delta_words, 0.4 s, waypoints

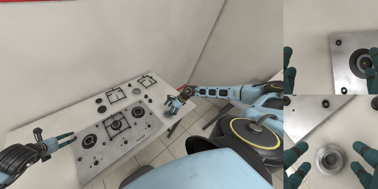R 195 591 394, -42 91 4, 9 0 100, 66, tips 18 -41 131, 19 41 131, -19 41 131, -19 -41 131. L -434 536 146, -24 87 44, 87 0 49, 112, tips 19 66 131, 19 -66 131, -19 -66 131, -19 66 131. Base. Camera 671, 0 74 67, 100 0 0

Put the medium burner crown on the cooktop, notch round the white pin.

R down 43 tipaway 0 open 1t500500500i500500500m500500499r500499500 L right 0i500500500m500500500r500500500
